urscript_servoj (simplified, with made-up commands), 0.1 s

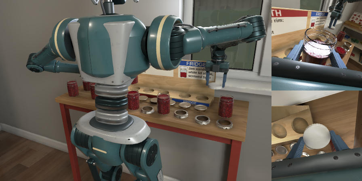R joints 99 50 -118 86 -82 70 -147, 507 -316 125, -2 1 -100, -1 -100 -1, 71. L joints 6 68 -47 135 142 7 85, 364 104 182, 60 -78 -18, -79 -61 -1, 67. Torso joints 474. Base. Camera -657 -471 531, 82 45 -36, 47 -88 -5
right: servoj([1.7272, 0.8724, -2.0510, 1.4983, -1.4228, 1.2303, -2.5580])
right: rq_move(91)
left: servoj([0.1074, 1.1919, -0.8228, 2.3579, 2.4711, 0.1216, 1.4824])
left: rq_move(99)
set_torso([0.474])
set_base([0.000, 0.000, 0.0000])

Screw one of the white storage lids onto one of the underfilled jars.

right: servoj([1.7280, 0.8741, -2.0512, 1.5004, -1.4236, 1.2300, -2.5570])
right: rq_move(114)
left: servoj([0.1041, 1.1921, -0.8192, 2.3599, 2.4695, 0.1218, 1.4832])
left: rq_move(123)
set_base([0.000, 0.033, 0.0000])
